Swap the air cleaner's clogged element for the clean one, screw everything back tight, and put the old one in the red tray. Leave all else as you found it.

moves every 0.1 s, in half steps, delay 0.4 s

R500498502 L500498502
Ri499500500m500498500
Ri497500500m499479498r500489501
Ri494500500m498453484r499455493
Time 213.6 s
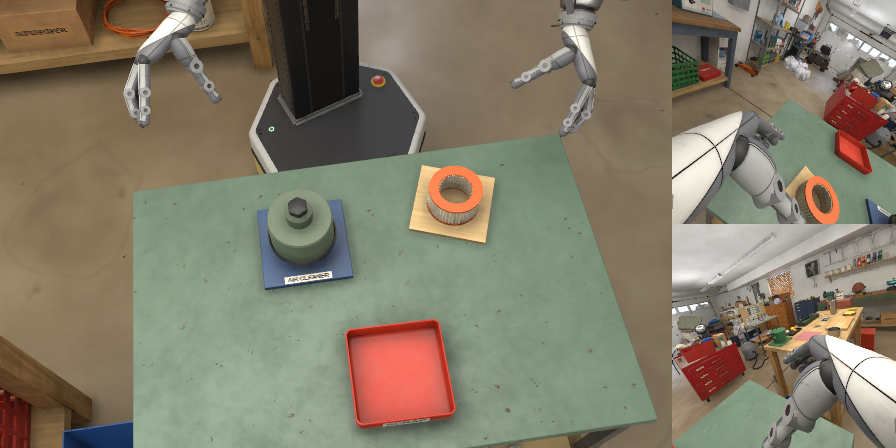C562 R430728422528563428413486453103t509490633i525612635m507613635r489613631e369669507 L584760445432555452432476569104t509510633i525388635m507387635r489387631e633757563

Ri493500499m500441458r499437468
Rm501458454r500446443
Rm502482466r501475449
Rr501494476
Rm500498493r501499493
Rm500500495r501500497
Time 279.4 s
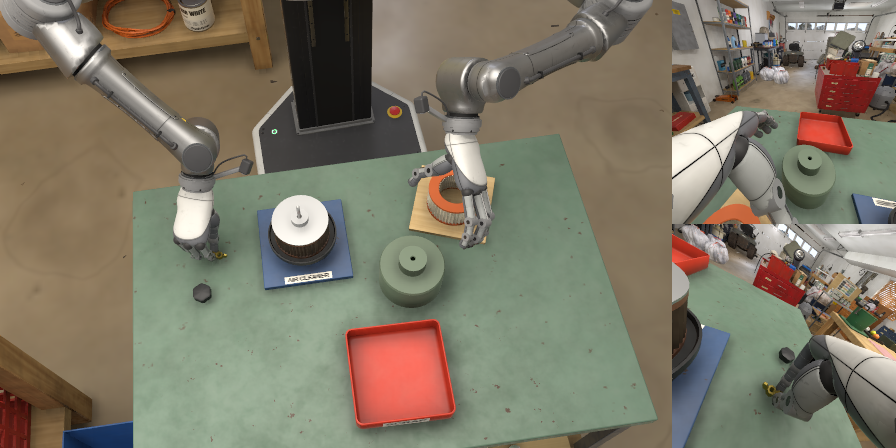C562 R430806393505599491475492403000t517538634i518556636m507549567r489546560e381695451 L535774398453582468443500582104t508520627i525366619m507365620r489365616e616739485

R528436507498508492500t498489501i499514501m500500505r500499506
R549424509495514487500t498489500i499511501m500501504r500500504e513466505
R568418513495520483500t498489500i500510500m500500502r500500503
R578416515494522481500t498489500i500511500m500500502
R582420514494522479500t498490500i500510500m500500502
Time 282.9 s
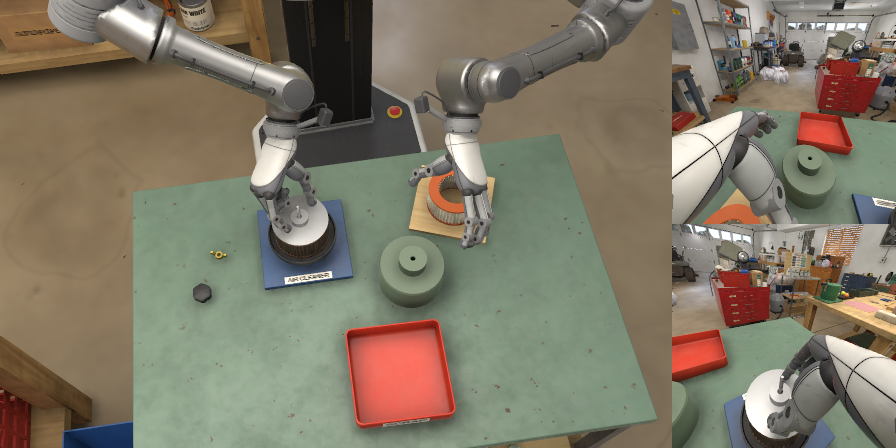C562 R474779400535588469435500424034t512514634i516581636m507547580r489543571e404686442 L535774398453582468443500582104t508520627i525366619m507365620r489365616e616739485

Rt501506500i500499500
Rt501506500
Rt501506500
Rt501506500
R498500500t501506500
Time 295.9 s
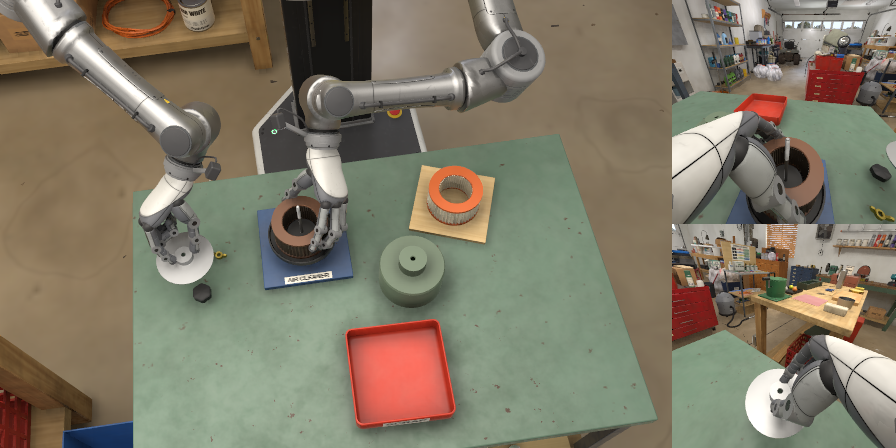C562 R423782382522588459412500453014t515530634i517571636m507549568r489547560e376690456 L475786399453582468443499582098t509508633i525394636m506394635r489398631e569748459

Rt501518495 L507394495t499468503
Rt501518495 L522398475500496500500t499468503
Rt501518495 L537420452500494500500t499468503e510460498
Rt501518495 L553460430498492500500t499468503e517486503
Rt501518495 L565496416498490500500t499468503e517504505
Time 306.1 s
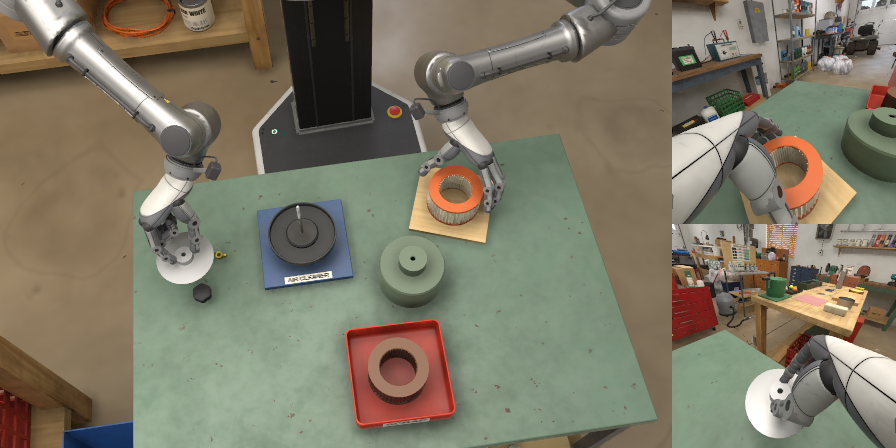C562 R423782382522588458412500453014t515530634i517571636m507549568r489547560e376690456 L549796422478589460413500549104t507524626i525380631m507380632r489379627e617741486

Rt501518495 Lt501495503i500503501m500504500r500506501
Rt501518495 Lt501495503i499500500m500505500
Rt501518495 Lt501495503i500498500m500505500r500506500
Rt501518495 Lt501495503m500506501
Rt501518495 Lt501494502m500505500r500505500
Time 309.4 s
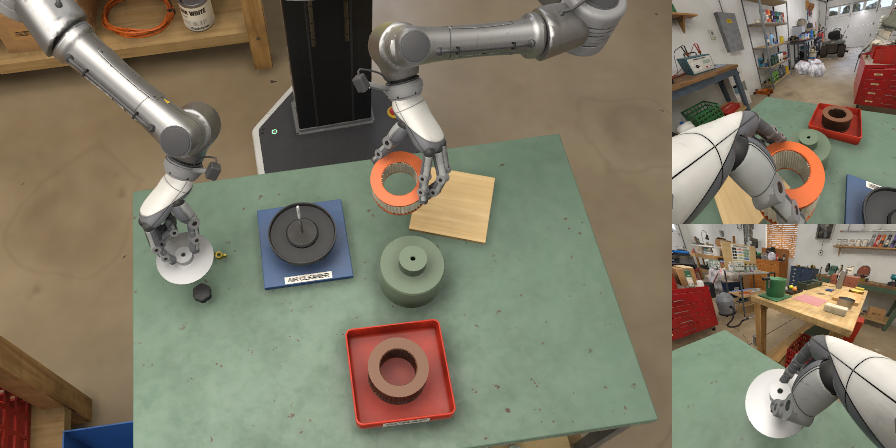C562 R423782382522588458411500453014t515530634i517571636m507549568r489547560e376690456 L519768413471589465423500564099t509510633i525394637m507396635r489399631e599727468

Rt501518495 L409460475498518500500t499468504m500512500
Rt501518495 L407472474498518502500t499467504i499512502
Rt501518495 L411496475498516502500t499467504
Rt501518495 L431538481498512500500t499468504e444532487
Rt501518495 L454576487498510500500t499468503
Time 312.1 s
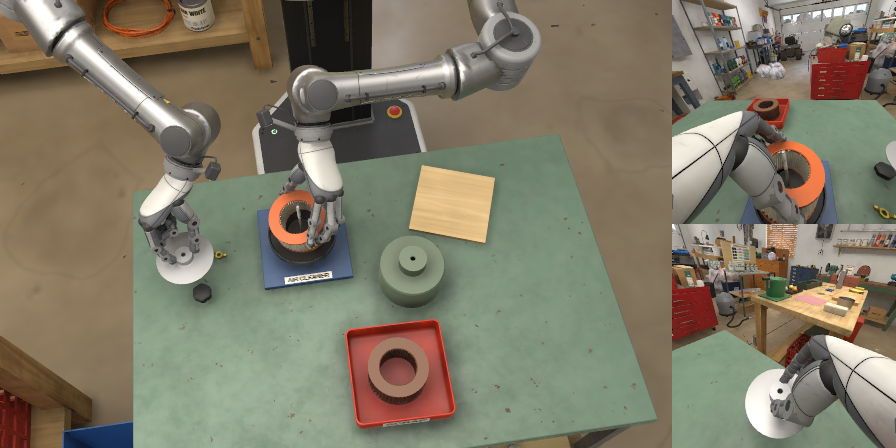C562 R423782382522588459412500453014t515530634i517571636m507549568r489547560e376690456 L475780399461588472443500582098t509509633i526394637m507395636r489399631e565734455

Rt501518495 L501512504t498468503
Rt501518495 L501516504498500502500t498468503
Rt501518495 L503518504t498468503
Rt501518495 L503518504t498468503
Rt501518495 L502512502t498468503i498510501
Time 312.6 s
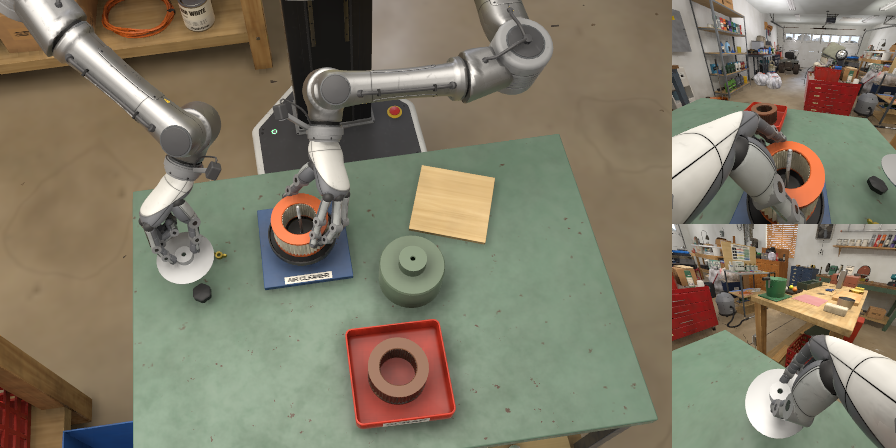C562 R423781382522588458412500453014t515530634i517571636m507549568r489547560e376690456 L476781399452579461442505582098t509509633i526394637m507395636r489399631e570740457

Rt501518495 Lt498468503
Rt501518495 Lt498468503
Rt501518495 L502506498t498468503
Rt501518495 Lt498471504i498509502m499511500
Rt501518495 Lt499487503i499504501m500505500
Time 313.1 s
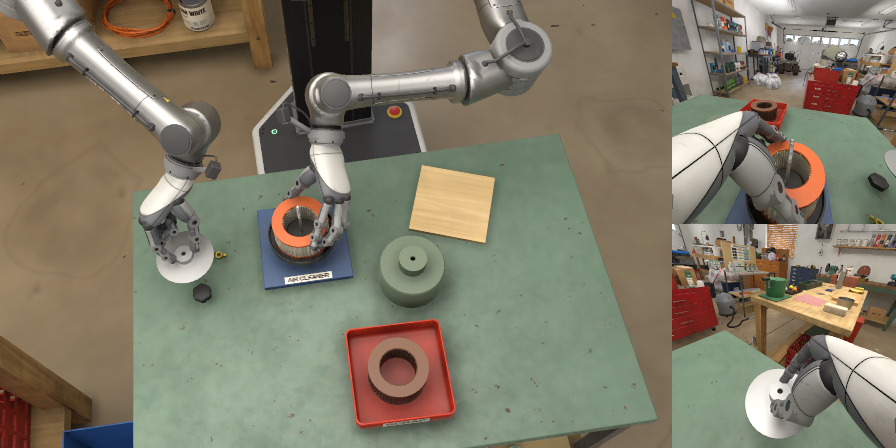C562 R423781383522588458412500453014t515530634i517571636m507549568r489547560e376690456 L476785399451578460442505581098t509509633i526394637m508396636r489399631e571742458

Rt501518495 Lt500499500i500499500m500499500
Rt501518495 Lt500500499r500499500
Rt501518495 Li500498500m500499500
Rt501518495 Lt500499499i500498499m500499500r500498500
Rt501518495 L500496502t500500499i500497499m500497500r500497500
Rt501518495 L501476504t500504498i500491496m500494500r500494500
Rt501518495 L501450504t499505497i500485493m499490498r500491500
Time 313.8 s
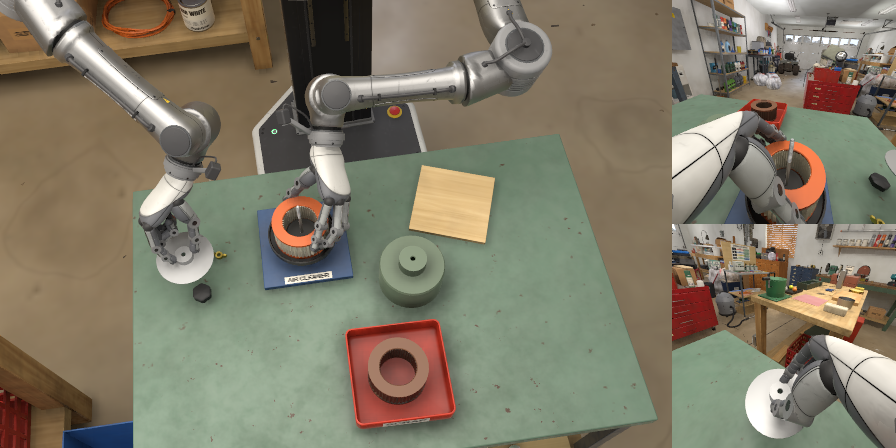C562 R423782382522588459412500453014t515530634i517571636m507549568r489547560e376690456 L476785399451578460442505582102t508512632i526393637m508395636r489399631e571743458

Rt501518495 L503432504i499488495m499491497r500490499
Rt501518495 L502426502t500501500i500494497m499494497r500490497
R503488504t501518495 L500426502t500498502i500499499
R503476504t501518495 L502428502i500498499e499466496
R509460504t501518495 L515436501502498500500i500497498m500499500e506470499
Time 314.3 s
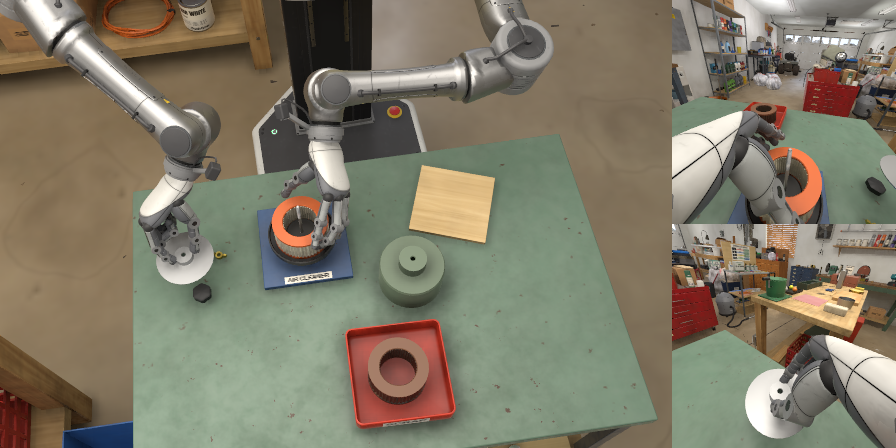C562 R423782382522588458412500453014t515530634i517571636m507549568r489547560e376690456 L476779399451578460442505582104t508517629i525386634m507387635r489390631e571740457

R518448509500496500500t501518495e504476509 L534448497502496498500i500496498e519474504
R546446517500490500500t501518495 L564462493504492497500i500496498
R579452529500484500500t501518495 L594472489507488496500
R601464535500480500500t501518495 L611482486509486496500
R607470536500478500500t501518495 L613484484509486494500
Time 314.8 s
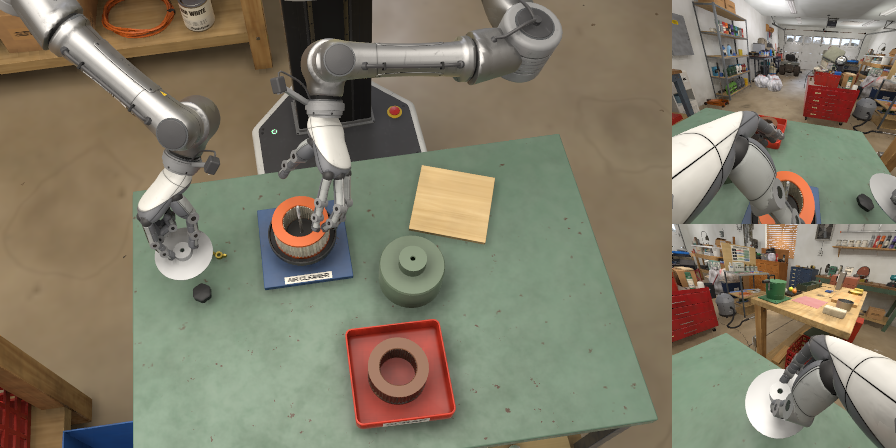C562 R424776383522588458412500453014t515530634i517571636m507549568r489547560e375688457 L478762399452578461441505581104t508515630i525387635m507383633r489382628e572729456

R607474536500478500500t501518495e554482473 L611484484507486495500
R605474536500478500500t501518495e556478475 L609482484507486495500
R604476538500476500500t501518495e558480476 L611482486509484494500
R603476536500476500500t501518495e558484476 L613484485509484494500
R588488531502480500500t501518495e555492477 L611484486507486495500
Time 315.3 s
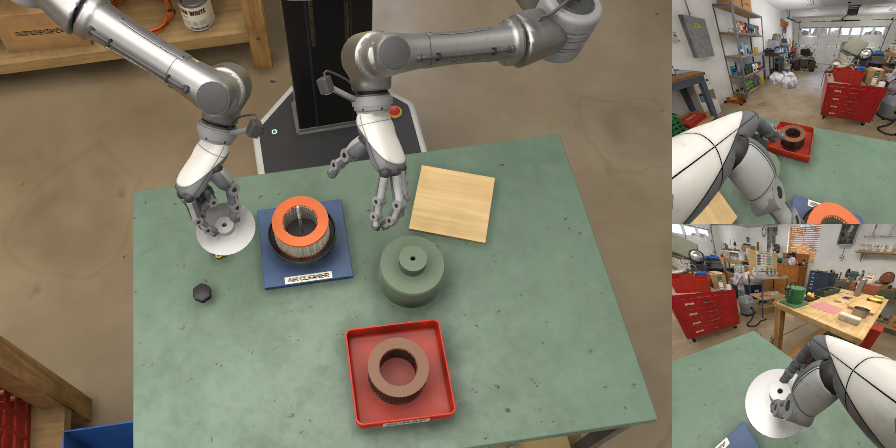C562 R446766390528588462420500440014t515530634i517571636m507549568r489547560e382682456 L503756395459583461433502574104t508515630i524387635m507382633r489382628e587723461

R564504524502486498500t501518495 L607484485507486495500
R535508513500492498500t501518495 L593486487507488495500
R511504506t501518495 L571488490505490495500
Rt501518495 L542490496504492497500
Rt501518495 L516494499
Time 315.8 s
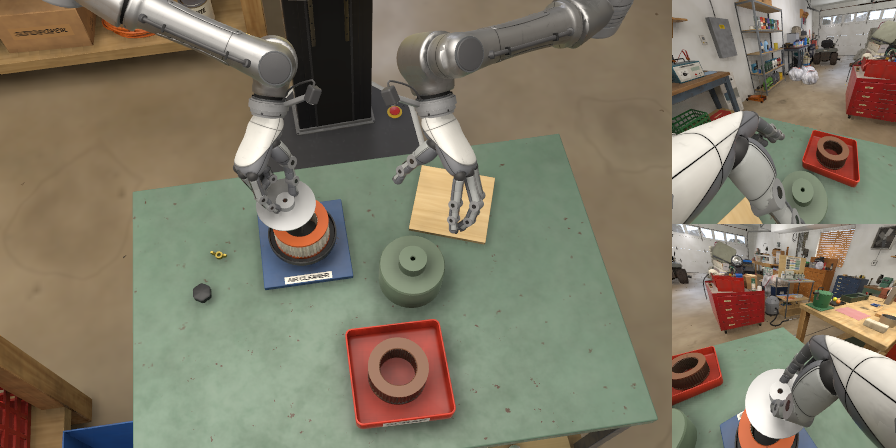C562 R471762399535589469433500426014t515530634i517571636m507549568r489547560e397676450 L533752391468587462424500565104t508515630i524387635m507382633r489382628e602719470

Rt501518495
Rt501518495
Rt501518495
Rt501518495
Rt501518495 L499498504
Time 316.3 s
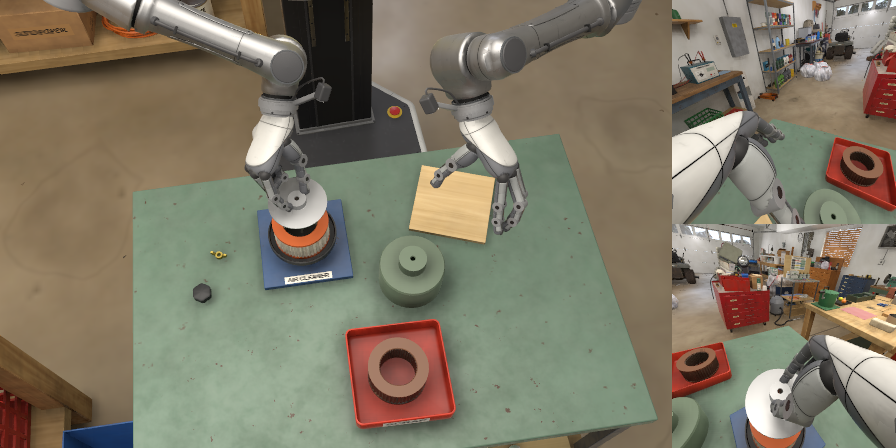C562 R474763400536588469435500424014t515530634i517571636m507549568r489547560e400677448 L546750389473589464420500560104t508515630i524387635m507382633r489382628e608716475

R498498502t501518495 L497498505
Rt501518495 L496498503
Rt501518495
Rt501518495
Rt501518495
R498500502t501518495
R498504502t501518495
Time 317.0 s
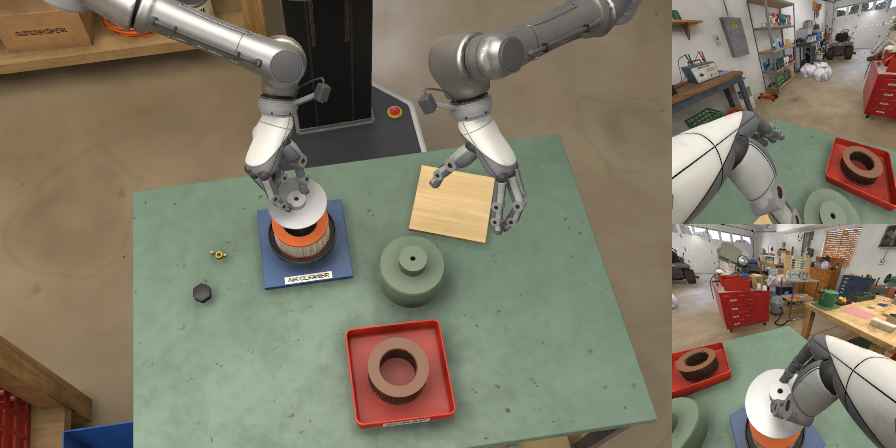C562 R474763400536588469435500424014t515530634i517571636m507549568r489547560e400677448 L546751389473589463420500560104t508515630i524387635m507382633r489382628e608716475

R500510502t501518495
R500512502t501518495
R500512502t501518495
R500512502t501518495
R499516504t501518495
R499522504t501518495
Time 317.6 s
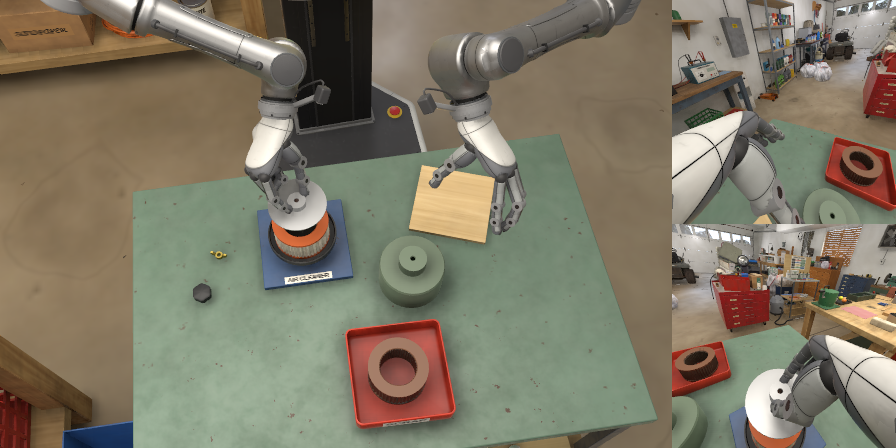C562 R474765400536588469435500424014t515530634i517571636m507549568r489547560e400678448 L546751389473589463420500560104t508515630i524387635m507382633r489382628e608716475

R500530502t501518495
R500534502t501518495
R498532502t502518495
R498526502t502518495
R501522504t502518495
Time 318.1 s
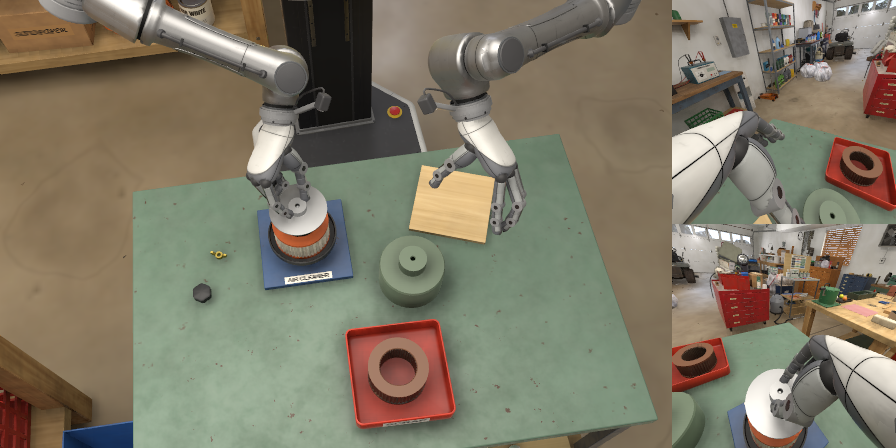C562 R474770400536588469435500424014t515530634i517571636m507549568r489547560e401680446 L546751389473589463420500560104t508515630i524387635m507382633r489382628e608716475

R500516502500500500500t502518495
R500512502t502518495
R498506502t502518495
Rt502518495
Rt502518495
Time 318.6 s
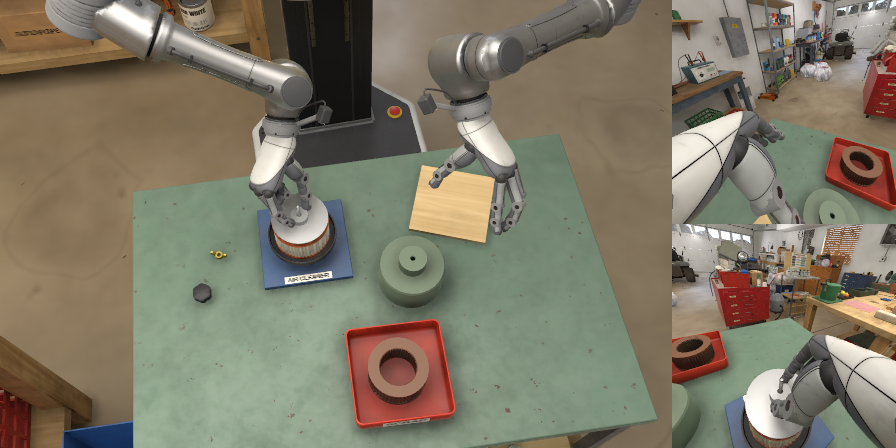C562 R474778400536588470435501424014t515530634i517571636m507549568r489547560e403685443 L546751389473589463420500560104t508515630i524387635m507382633r489382628e608716475

Rt502518495
Rt501512498i501488497
R500498502t500503499i500497499
Rt500499500i500501500
R500498502
Rt500499500i501501500
Rt500499500i500501500
R500490502t499496500i500503500
R500468502t499493500i500507500m500499505r500498504e498482509
R498446502t499493500i500507500m500498508r500499505e493466518
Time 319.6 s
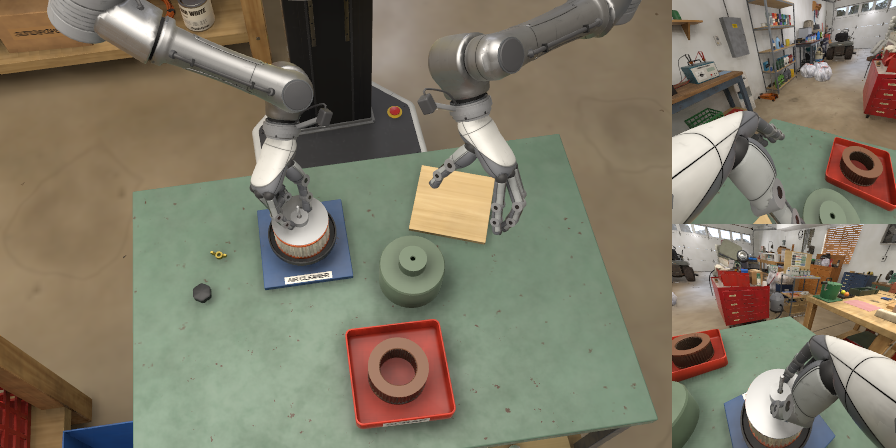C562 R474779400536588470435501424017t515528634i517573636m507549568r489547560e403686442 L546751389473589463420500560104t508515630i524387635m507382633r489382628e608716475

R499436504m500498508r500499506
R496442503500498502500m500500506r500499506
R485462499503496504500m500500505r500499505
R471486496506490509500r500499504
R447518492507482515500r500499503
R435540491508478519500t500501500
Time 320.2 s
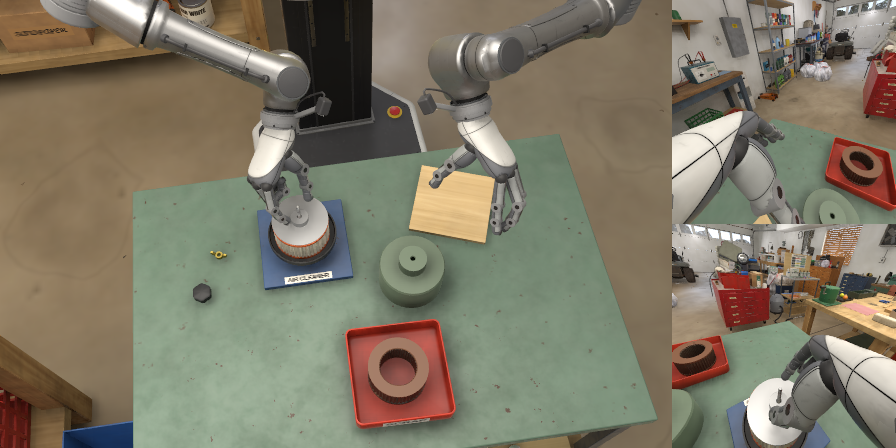C562 R474770400536588470435500424027t514520634i517581636m507547575r489545565e401680446 L546751389473589463420500560104t508515630i524387635m507382633r489382628e608716475

R427552492510476520500
R429552492510476520500e464518511
R429554492510476520500
R431552491511474522500
R431552491511474522500
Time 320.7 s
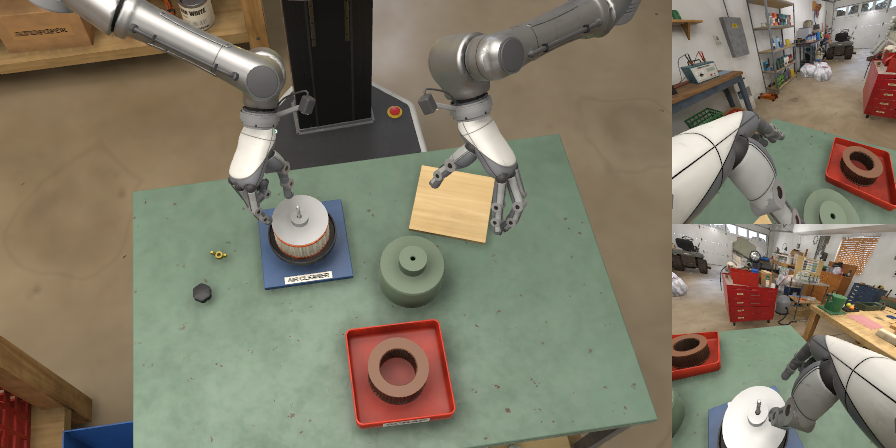C562 R464770399530593478444498417028t513520634i517581636m507547580r489543571e392679450 L546751389473589463420500560104t508515630i524387635m507382633r489382628e608716475

R429554492508476521500
R431558491508478521500
R440556494508478519500e495520495
R456548496507484513500
R475536499504492507500
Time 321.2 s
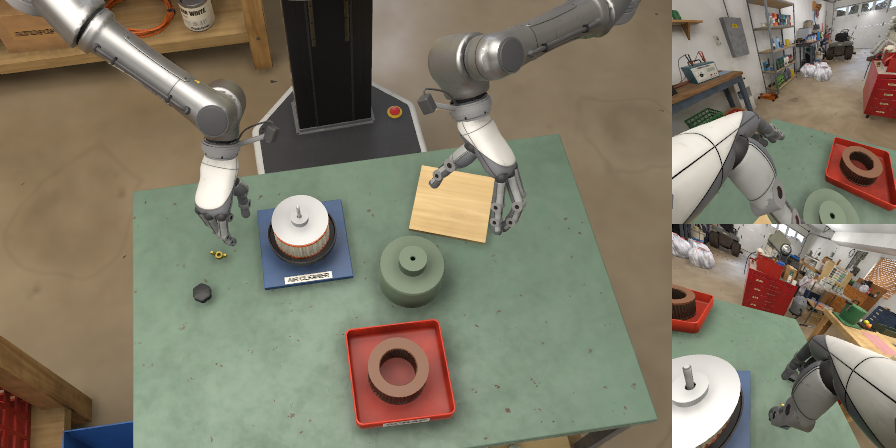C562 R445784396514599492465498406027t514521634i517581636m507547580r489543571e383684454 L546751389473589463420500560104t508515630i524387635m507382633r489382628e608716475

R490518502
hold
hold
hold
hold
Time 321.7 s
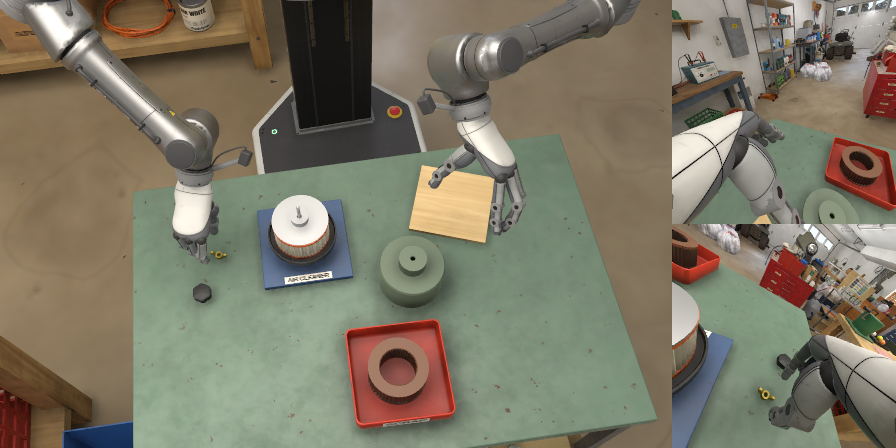C562 R431798394501600500481500402027t514521634i517581636m507547580r489543571e380689453 L546751388473589463420500560104t508515630i524387635m507382633r489382628e608716475

Li501495498
R502498502
hold
Li500495498
hold
Li500496498
R500502502t501503500i500497500
R500514502t501505500i500494500
R500524502500502502500t501505500 Li500498498
R498528502500504502500t501505500i500494500 Li500497498
R498524502498504500500t501504500i500494500
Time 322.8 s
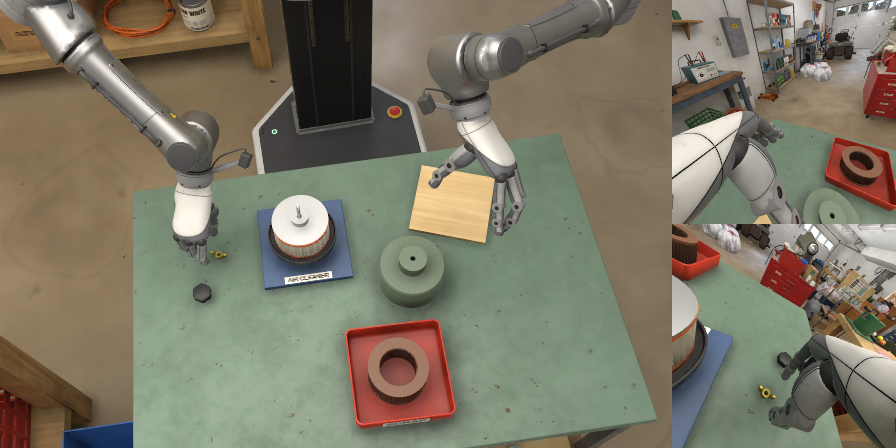C562 R431799394500600500481500402027t514521634i517581636m507547580r489543571e380690453 L546751389473589463420500560104t508515630i525384633m507382633r489382628e608716475

R501514504t501504500i500494500
Rt501504500i500494500
R500498502500500500500t501505500i500493500
Ri500493500
Rt501504500i501493500
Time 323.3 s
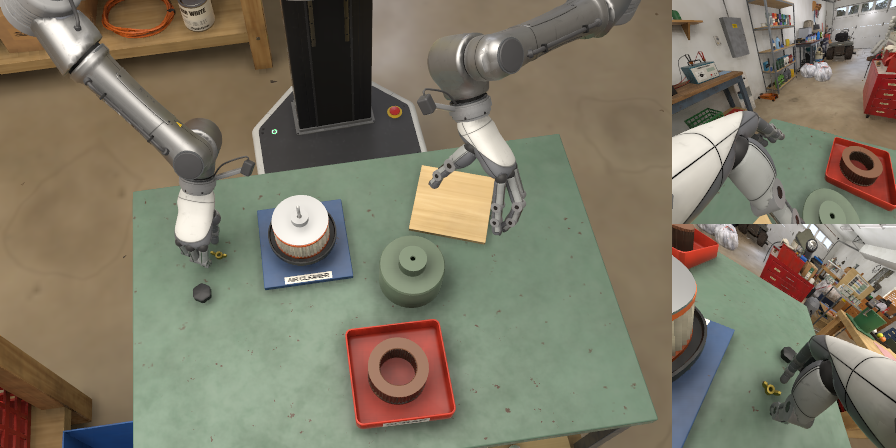C562 R430805394500600500479500402016t515527634i517573636m507547580r489543571e382693451 L546751388473589464420500560104t508515630i524387635m507382633r489382628e608716475

Rt501505500i501493500
Rt501505500i501493500
Rt501505500i501494499
Rt501505500
Rt501505500
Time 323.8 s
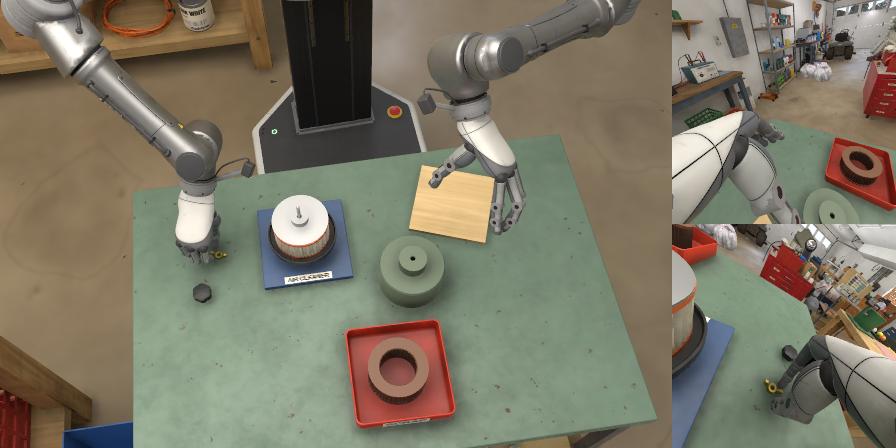C562 R430806394500600500478500402005t516533634i517563636m507547580r489543571e382694450 L546751389473589463420500560104t508515630i524387635m507382633r489382628e608716475

Rt500505498i500494498
Rt501512496i502485495m500500497r500500497
Rt502518492i504478490
Rt502520492i504478490m500500496r500500497
Rt502521492m500500497r500500497
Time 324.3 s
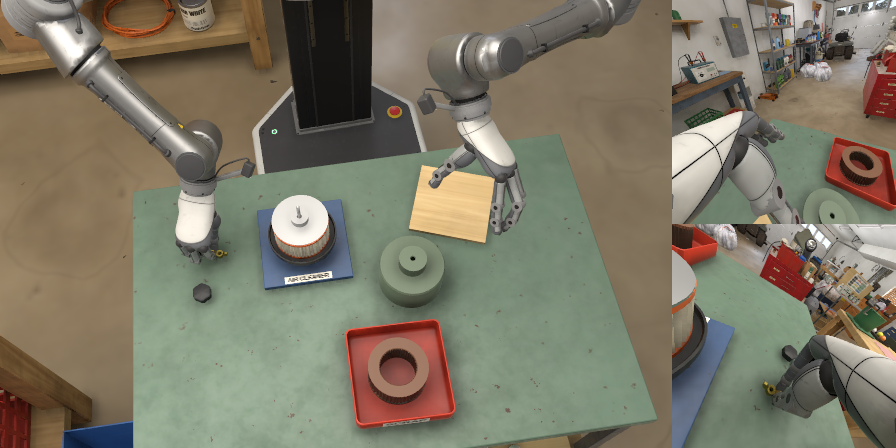C562 R430806394500600500479500402000t517539635i518557636m507547580r489543571e382694450 L546751389473589463420500560104t508515630i524387635m507382633r489382628e608716475

Rt502522492m500500497r500500497
Rt502522492m500500497r500500497
Rt502521492m500500497r500501497
Rt502521492m500500497r500501497
Rt502521492m500500497r500501497
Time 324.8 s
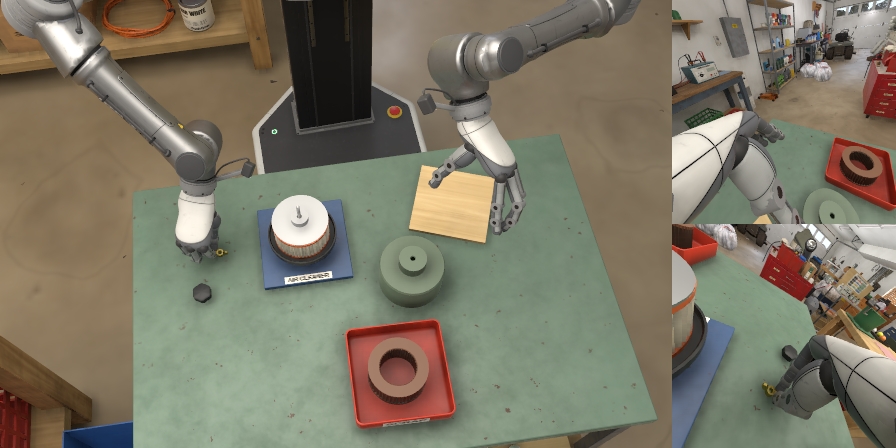C562 R430806394500600500478500402000t517540634i519554635m507547576r489543568e382694450 L546751389473589463420500560104t508515630i524387635m507382633r489382628e608716475

R501494504t502521492m500500497r500501497
R501484504t502521492m500501497
R502470502500502500500t502521492r500501499
R507452503500506500500t502521492m500501499r500502499
R515440505500512502500t502521492e511466506
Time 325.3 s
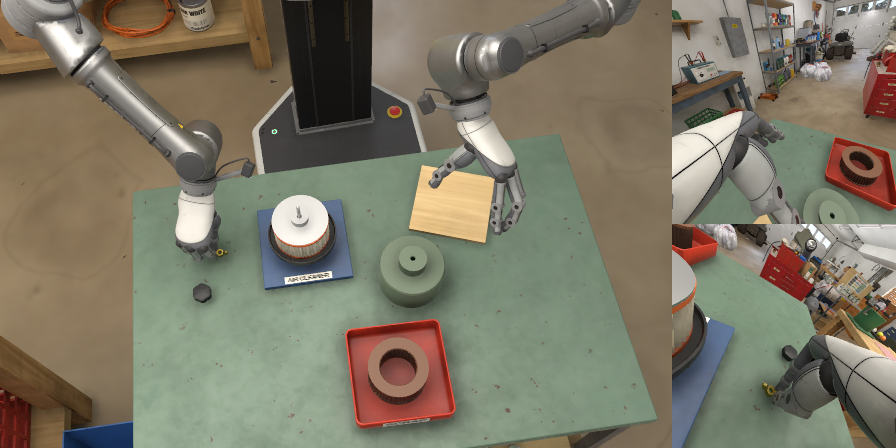C562 R430806394500600500478500402000t517540634i519554635m507547571r489544563e382694450 L546751389473589463420500560104t508515630i524387635m507382633r489382628e608716475

R526436507498524502500t502521492e531468494
R536442509498534502500t502521492e542470485
R543450510500538502500t502521492e553478477
R543454510500538502500t502521492e558480476
R541458510498538502500t502521492
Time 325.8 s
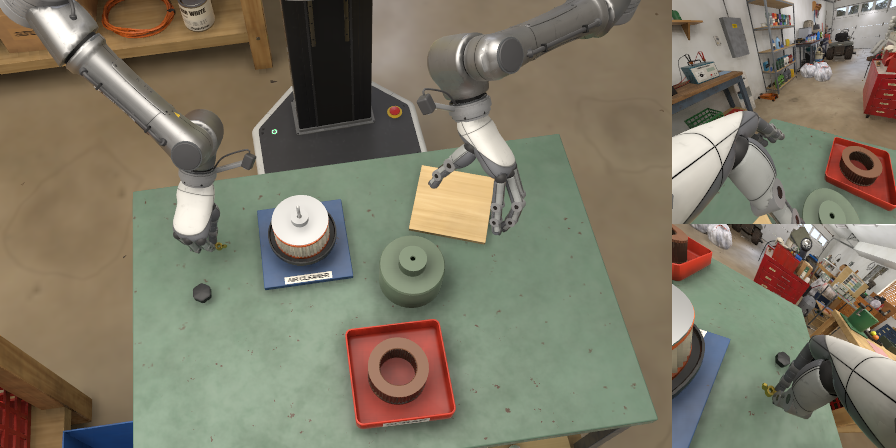C562 R432797394500600500474500403000t517540634i519554635m507548568r489547560e381689453 L546751389473589463420500560104t508515630i524387635m507382633r489382628e608716475

R541458510498538502500t502521492
R541460510500538502500t502521492
R541462510500538502500t502521492
R543464510498538502500t502521492
R541466510499538504500t502521492
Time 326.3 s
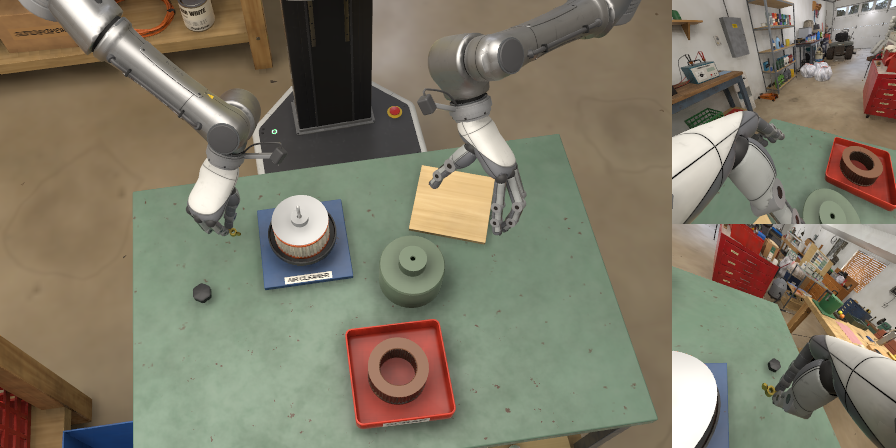C562 R441784396499600499445498417000t517540634i519554635m507548568r489547560e393682449 L546751388473589464420500560104t508515630i524387635m507382633r489382628e608716475

R540468508500538502500t502521492
R540470508500538502500t502521492
R539472511498538502500t502521492
R539474511498538502500t502521492
R539476511498538502500t502521492
